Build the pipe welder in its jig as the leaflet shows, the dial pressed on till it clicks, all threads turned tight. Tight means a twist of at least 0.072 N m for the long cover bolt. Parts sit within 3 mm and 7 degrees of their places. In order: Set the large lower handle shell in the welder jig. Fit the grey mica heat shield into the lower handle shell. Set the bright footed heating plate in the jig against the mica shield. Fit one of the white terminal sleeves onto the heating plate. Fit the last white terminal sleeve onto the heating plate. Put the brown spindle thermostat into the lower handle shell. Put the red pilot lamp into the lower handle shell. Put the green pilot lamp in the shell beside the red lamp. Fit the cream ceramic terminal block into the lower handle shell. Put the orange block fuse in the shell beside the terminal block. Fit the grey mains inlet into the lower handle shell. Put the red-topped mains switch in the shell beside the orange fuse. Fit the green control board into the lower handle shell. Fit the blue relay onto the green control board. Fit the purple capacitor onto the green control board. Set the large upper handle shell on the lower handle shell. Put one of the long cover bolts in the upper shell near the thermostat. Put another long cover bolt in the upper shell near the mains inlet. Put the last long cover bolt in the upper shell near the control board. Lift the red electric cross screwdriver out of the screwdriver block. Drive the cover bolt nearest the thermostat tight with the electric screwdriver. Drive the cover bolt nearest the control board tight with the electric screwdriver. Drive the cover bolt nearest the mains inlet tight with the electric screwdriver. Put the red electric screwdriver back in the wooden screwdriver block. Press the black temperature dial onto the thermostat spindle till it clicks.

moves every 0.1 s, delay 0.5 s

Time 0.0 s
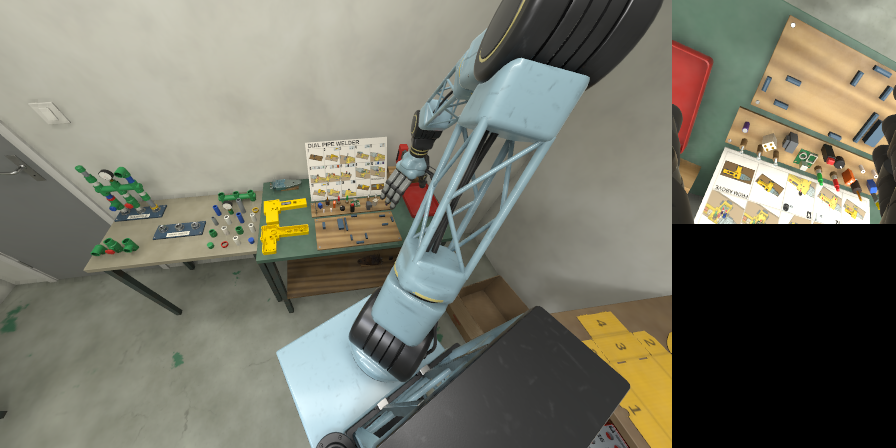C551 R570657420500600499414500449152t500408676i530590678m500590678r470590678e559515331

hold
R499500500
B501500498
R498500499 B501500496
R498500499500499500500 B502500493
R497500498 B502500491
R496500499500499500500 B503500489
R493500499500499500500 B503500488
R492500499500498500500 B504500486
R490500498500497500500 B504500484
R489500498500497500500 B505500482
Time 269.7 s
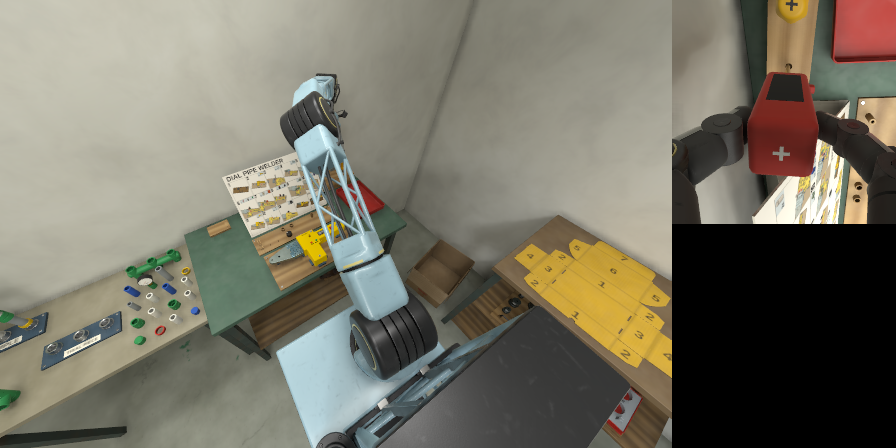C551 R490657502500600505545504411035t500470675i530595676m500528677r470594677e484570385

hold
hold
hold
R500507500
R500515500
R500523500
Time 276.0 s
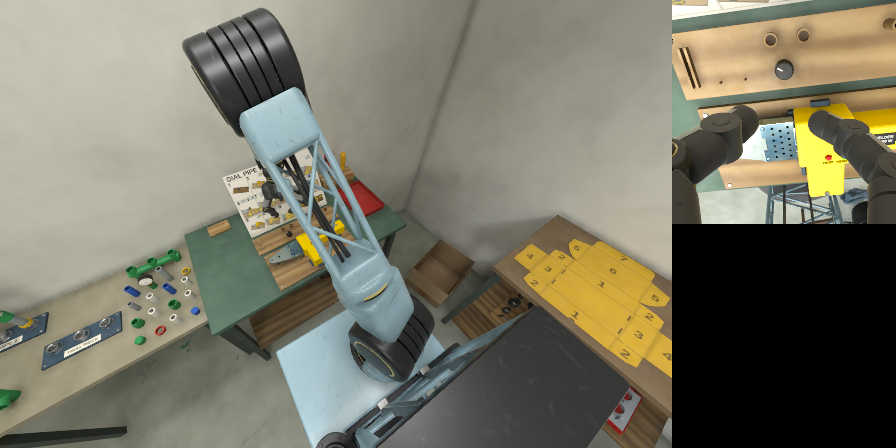C551 R444679412500600500592500538038t500468676i530624657m500530678r470625657e471528335

R500531500
R500525500
R500514500
hold
hold
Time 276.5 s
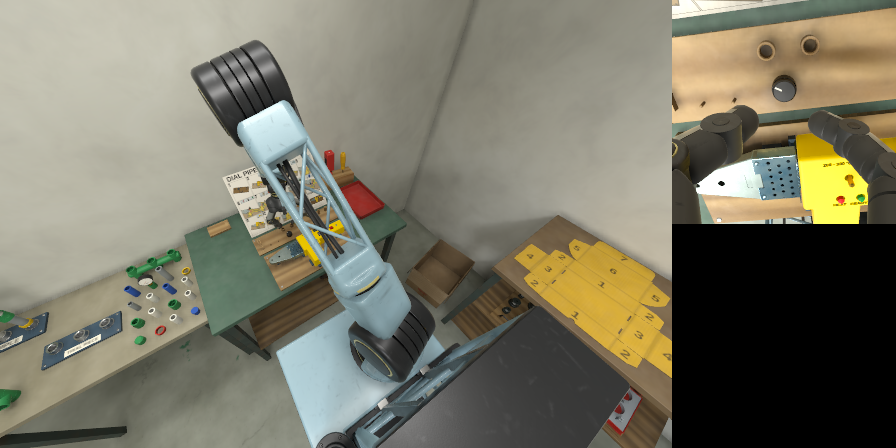C551 R444698412500600500592500538038t500468676i530624657m500530678r470625657e465538344

hold
R501505500t500502500m500498500
R501510499500501500500i500500501m500495499
R501513499t500510497i500498502m500484495r500495504
R501512500t500501500i500500501m500499500r500500501
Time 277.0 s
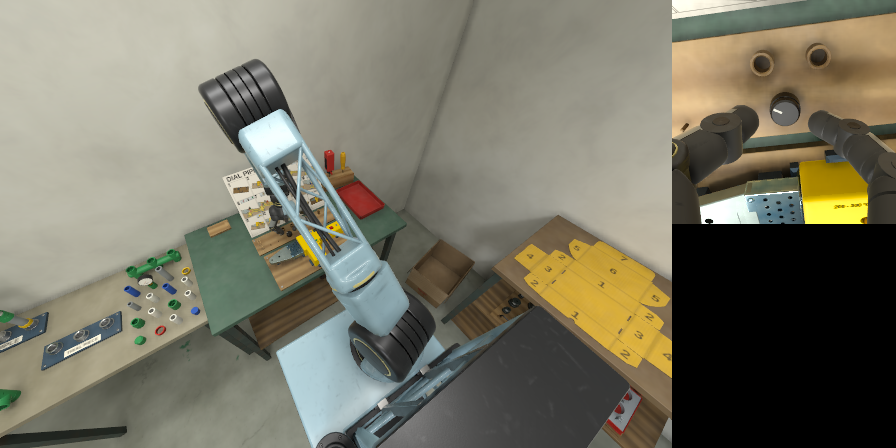C551 R444709412500600500592500538038t500468676i530624657m500530678r470625657e462544350

hold
Ri500504496m500508502
R500500500t500499501i500503497m500503501r500501499
Rt500503500m500496500
Rt500505500
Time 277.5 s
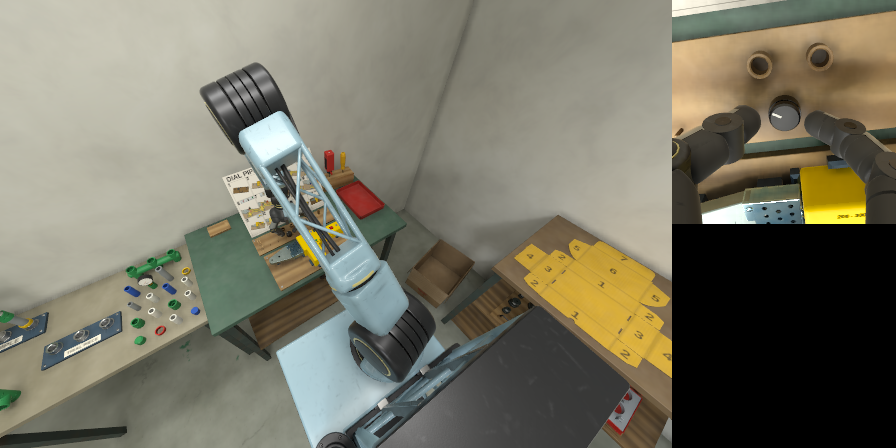C551 R444712412500600500593500538030t500471675i530626656m500524677r470624657e461546351

Rm500495500
Rt500505500m500495500
Rt500505500
Rt500505498i500503498m500492497r500499501
Rt500517493i500499500m500474488r500495505
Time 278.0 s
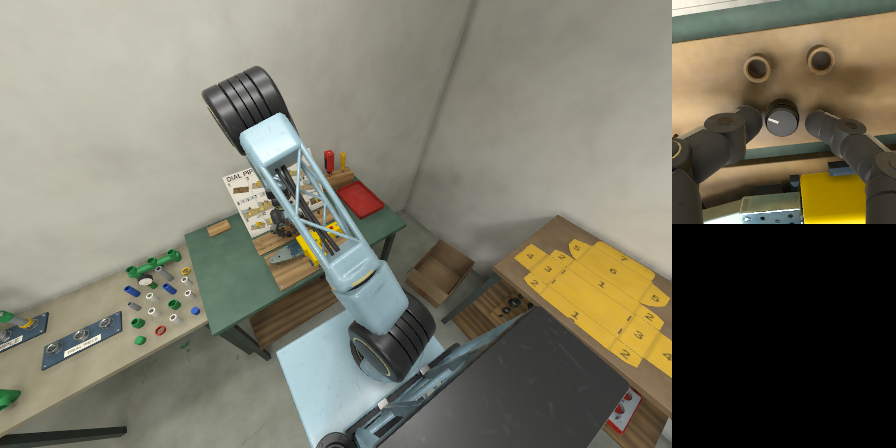C551 R444714412500600500593500538032t500471676i530622660m500526678r470624657e461547352

Rt500528487i500495504m500458477r500493506
Rt500530485i500492506m500455473r500493506
Rt500530485i500492506r500492506
Ri500492506m500455474r500492506
Ri500492505r500492506
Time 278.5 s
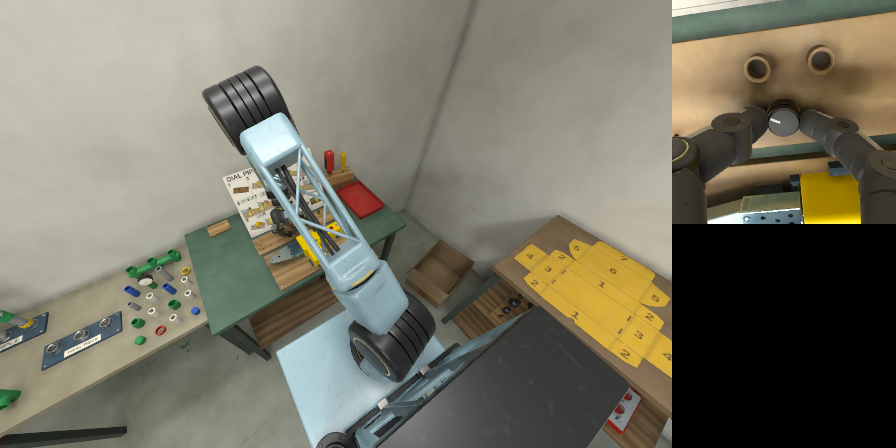C551 R444714412500600500593500538022t500476676i530622659m500521678r470624657e461547352

Ri500492505r500492505
R500494500i500492505r500492505
R500484500i500492505r500493504
R500471500i500492505r500493504
R500461500
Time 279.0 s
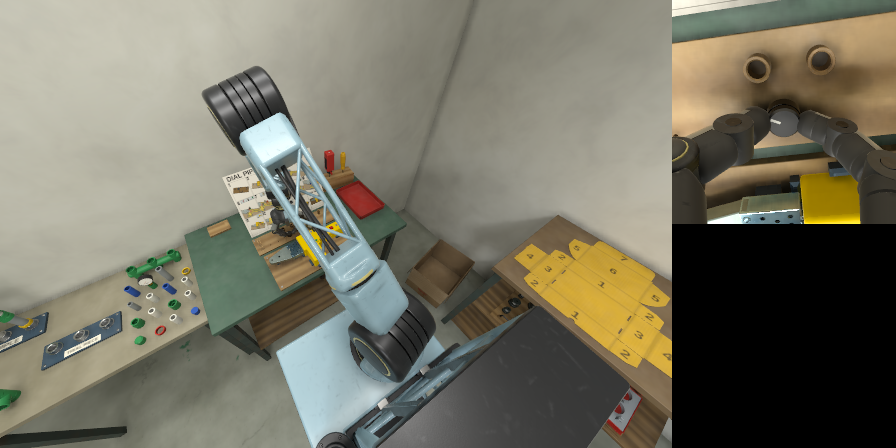C551 R444714412500600500593500538018t500478675i530612667m500520677r470613666e461547352

R502461498499502500500
R507468496499507500500t500529486r500497501
R515478493499515500500
R522487490500525500500r500497501
R529493486500532499500r500496501
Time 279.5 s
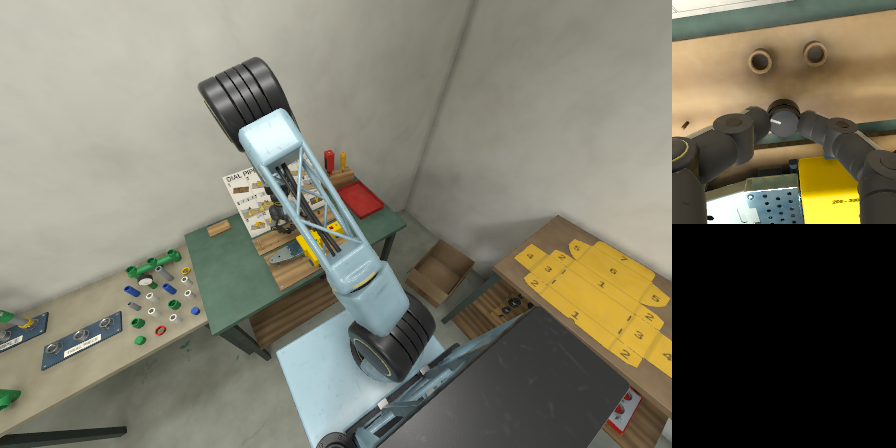C551 R445706412500600500593500537018t500478674i530600674m500520677r470602673e462543349

R534495485499536500500
R535496484499538500500
R536496484499538500500
R530496485500533499500
R523497488500525499500
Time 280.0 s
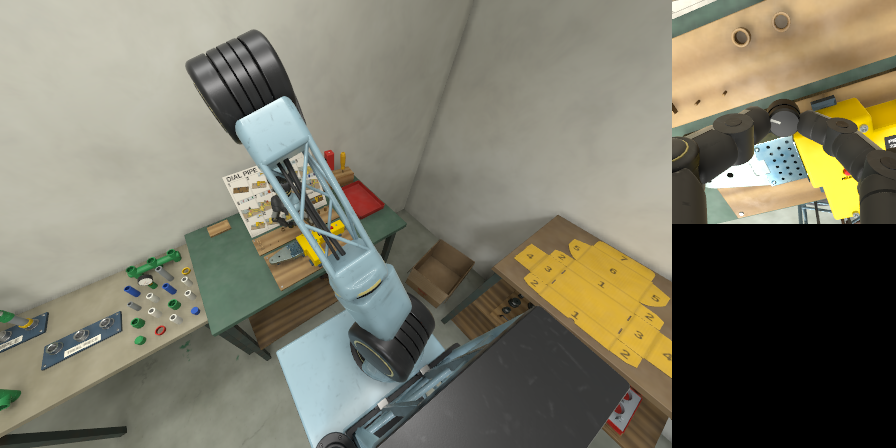C551 R451693409499600500599501512018t500478675i530598676m500520677r470597675e467533340

R514498493499515499500
hold
hold
hold
hold
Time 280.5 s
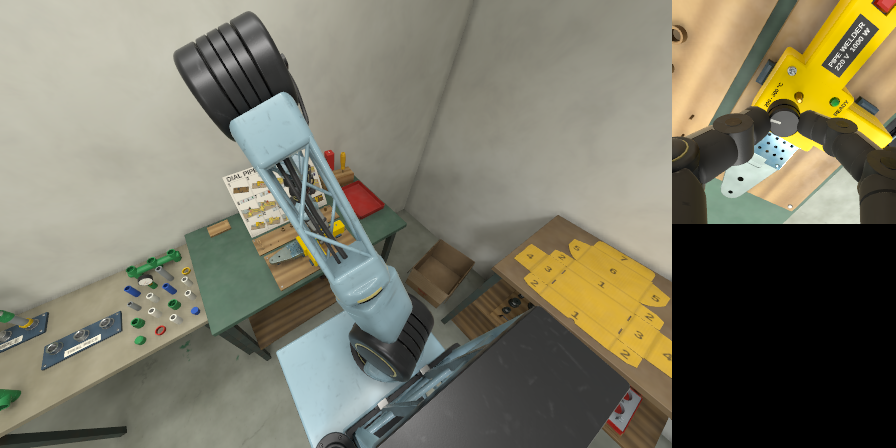C551 R468691401499600500587501450018t500478675i530598676m500520677r470594676e468528333

R500508501
R499516501499500499500
R499518501
R499513501
R500507500
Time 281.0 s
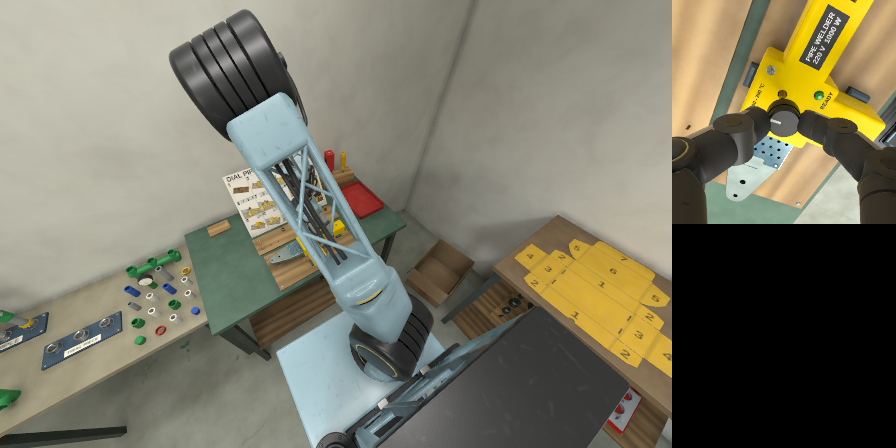C551 R470691399500600499582499443018t500478675i530598676m500520677r470594676e468528332

R501505500
R500505500
R500505500
R500503500
R500501500
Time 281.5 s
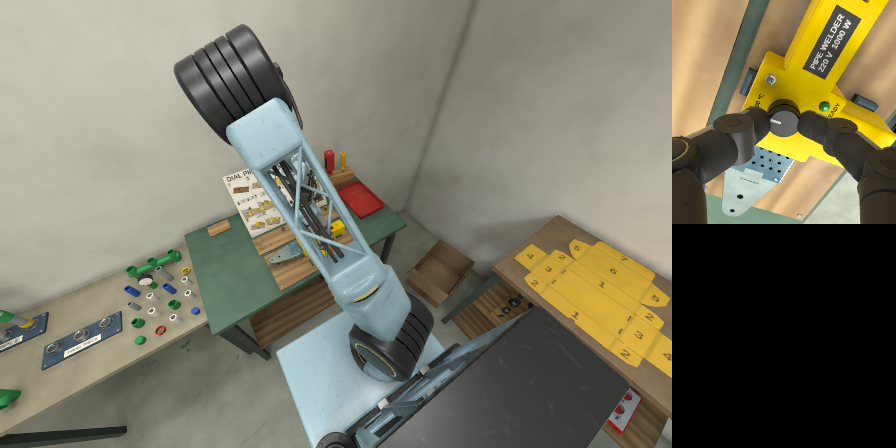C551 R470697400501600498582498443018t500478675i530598676m500520677r470594676e465532336

hold
hold
R500502500
R500505500
R500506500
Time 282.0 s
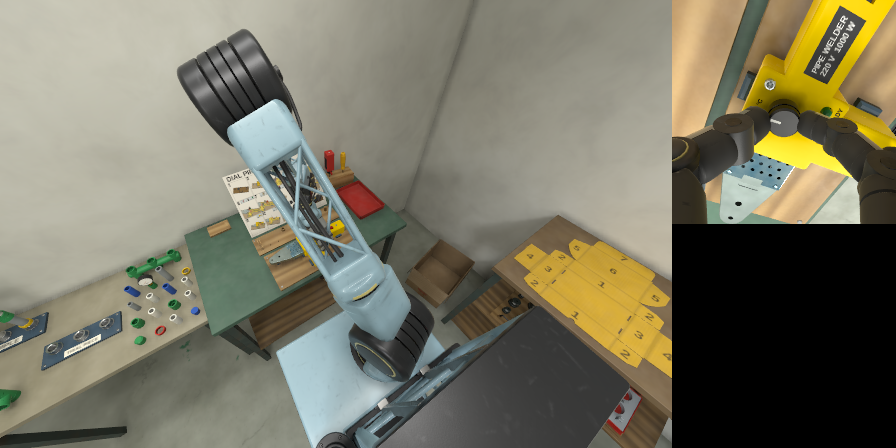C551 R470699400501600498582498443018t500478675i530598676m500520677r470594676e465533338

R500508500
R500510500
R500512500
R500513500
R500514500
R500515500
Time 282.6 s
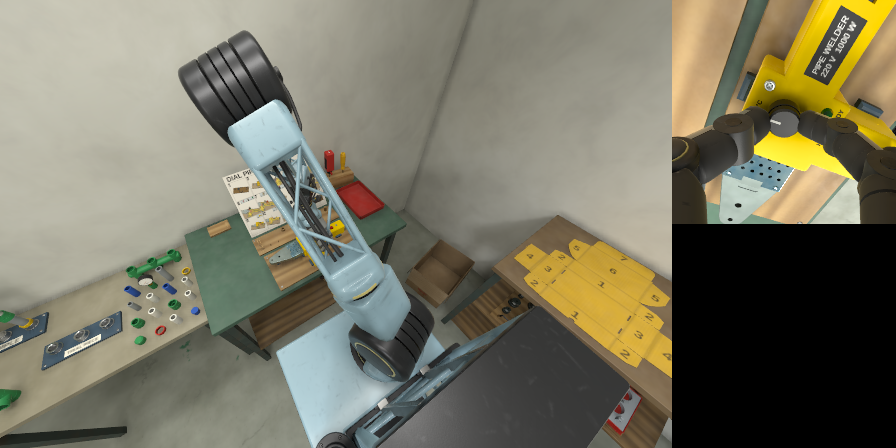C551 R470700400501600498582498443018t500478674i530598676m500520677r470594676e465534339

hold
R501515499
hold
hold
R501510499
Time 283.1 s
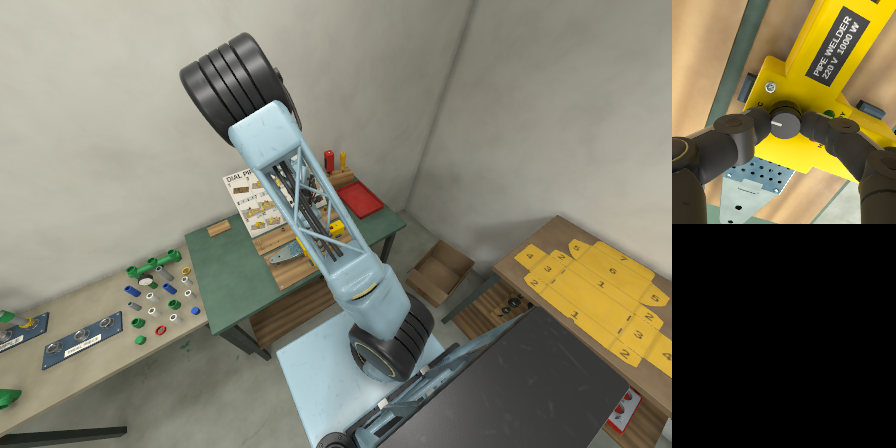C551 R470701401501600498582499443019t500479674i530598676m500521677r470594676e464534340

R501506499
R500502500
R500499500
R500497500
R500496500
hold
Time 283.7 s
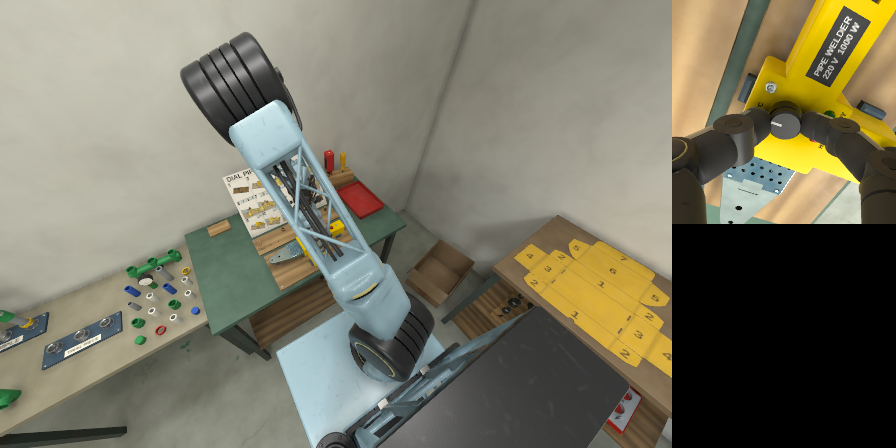C551 R470701400500600499582499443019t500479673i530598676m500521676r470594676e465534340

hold
hold
R500500500
R500501500
hold
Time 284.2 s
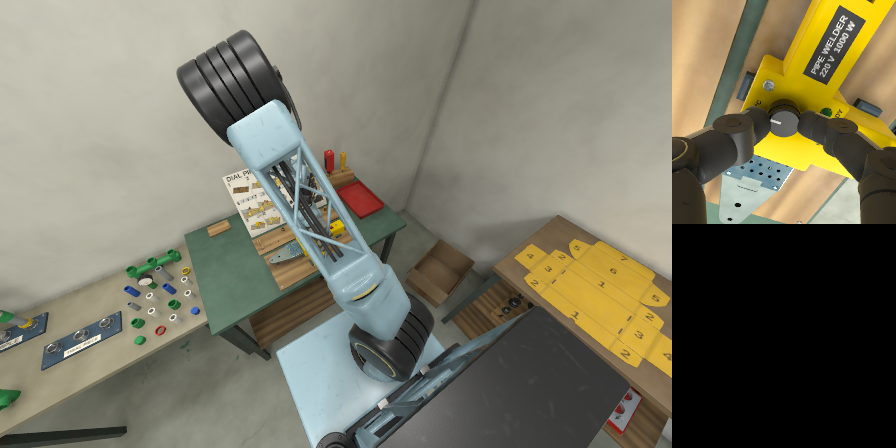C551 R470699400501600498582498443018t500478674i530598676m500520677r470594676e465534338

hold
Rt500516494m500475490
Rt500500501m500499500
Rt500499500m500500501
Rm500500499
R500501500t500500499m500500499
Rt500499499i500502499m500501499r500502499
Rt500498500m500502500
Rt500498500
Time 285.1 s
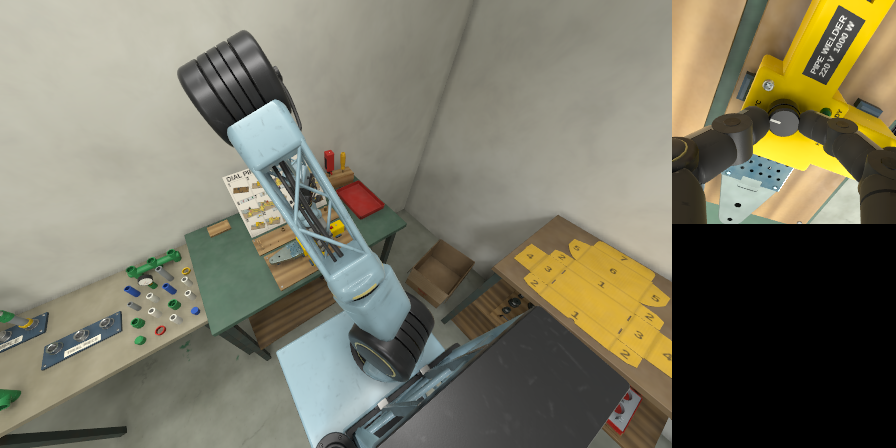C551 R470700400501600498582498443021t500476675i530598676m500521678r470594676e465534338

Rm500501500
Ri500507496m500502500r500509496
Rt500499501i500514491r500515492
Rt500499501i500519487m500502501r500521488
Rt500498501r500519488
R500494500i500512491r500513490
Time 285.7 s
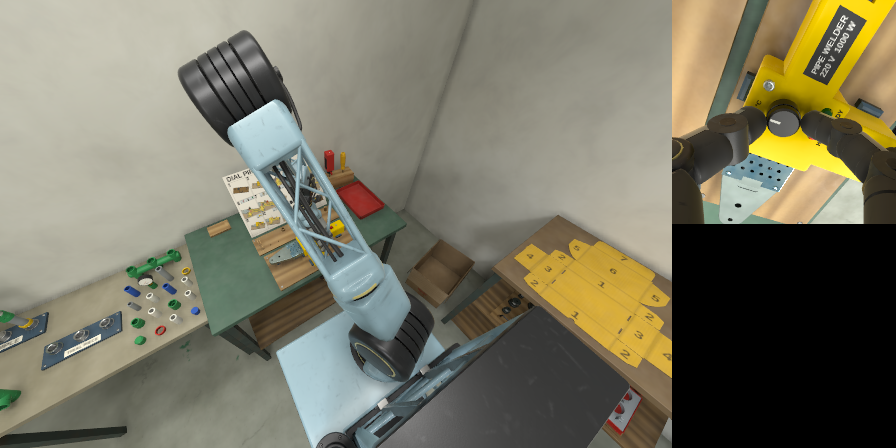C551 R470700400501600498582498443026t500474675i530599675m500524677r470596675e465534338

R500484500i500507494r500506494
R501473499t500496500m500504500r500505496
R502467497t500493500i500502498m500507500r500503497
R504463494t500490500m500510500
R507460490501500500500t500488500i500501499m500511500r500505496
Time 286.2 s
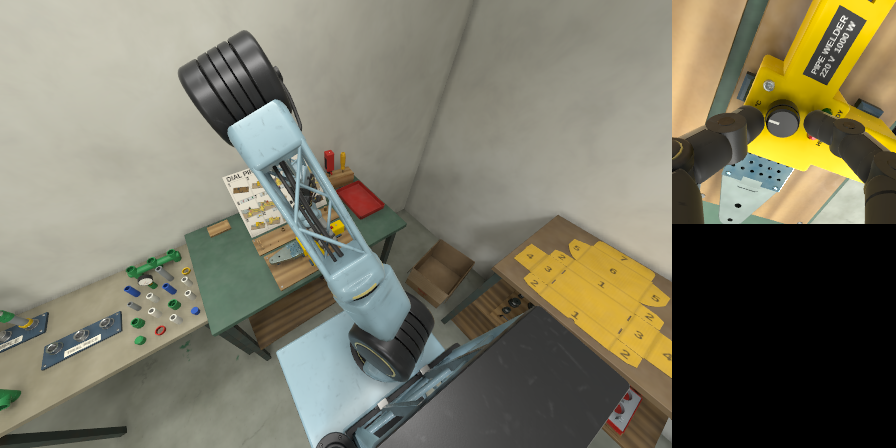C551 R470700400501600498582498443031t500472676i530618662m500526678r470620661e465534338

R509456486t500488500m500511500r500503497
R510453484t500489500m500510500
R509457486500500500500r500505496
R507467489r500503497
R504480494500500500500t500498500
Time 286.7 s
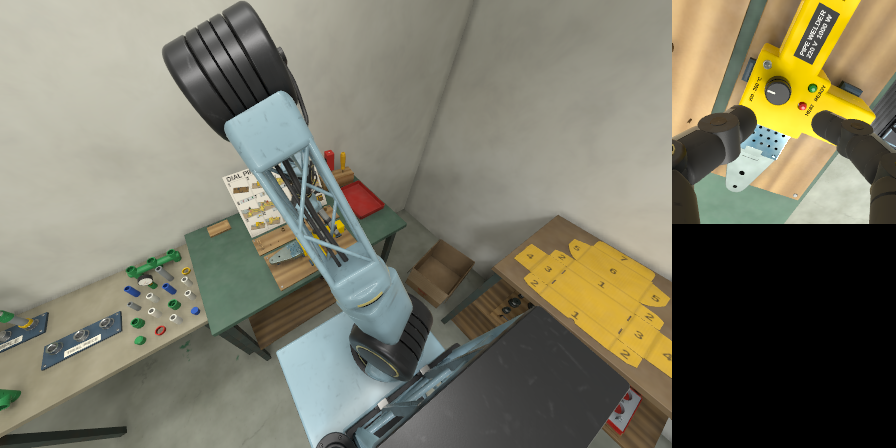C551 R471684398501600498582499443046t500465676i530624658m500534678r470618663e469526329

R502492498r500505496
Rr500503497
hold
Rr500505496
Rr500507494
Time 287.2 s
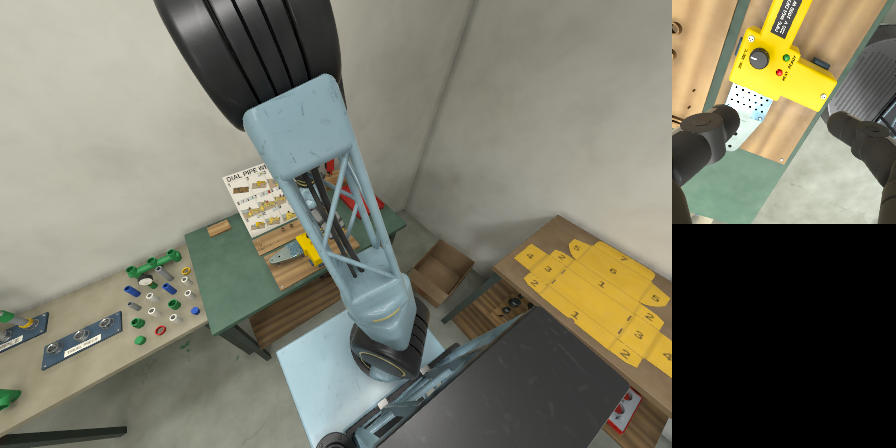C551 R475664392500600500582500443069t500453676i530624657m500545678r470619662e482513312

hold
hold
Rr500504497
hold
Rr500502498
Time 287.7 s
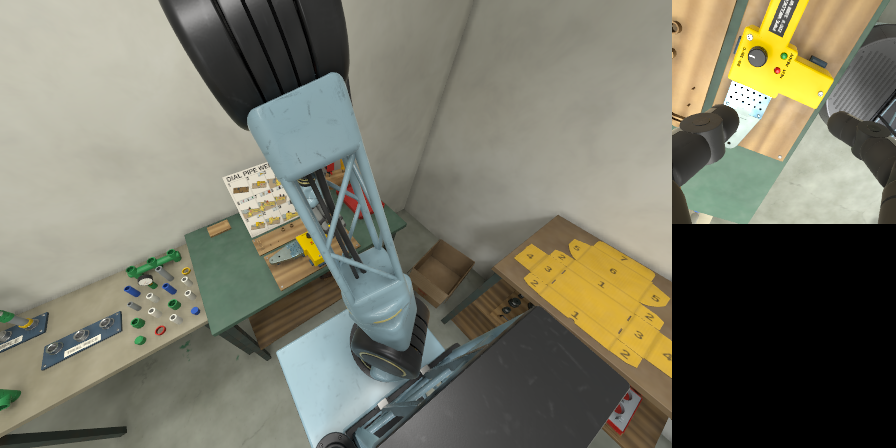C551 R476663391500600500582500443069t500453676i530624657m500545678r470618663e484512310

Rr500501499
hold
hold
hold
hold
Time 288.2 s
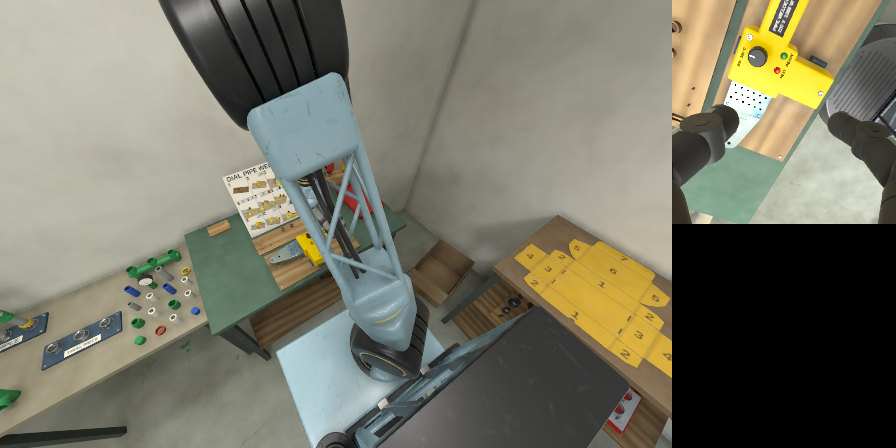C551 R476663391500600500582500443069t500453676i530624657m500545678r470624657e484512310

hold
hold
hold
hold
hold
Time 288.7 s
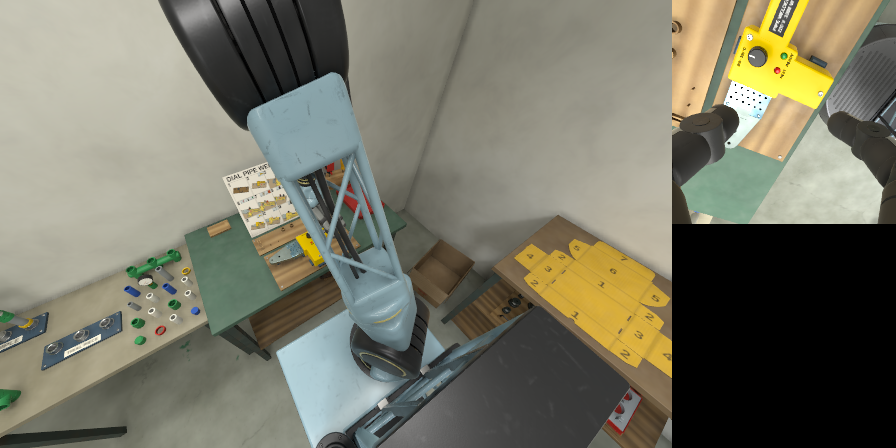C551 R476663391500600500582500443069t500453676i530624657m500545678r470625657e484512310

done
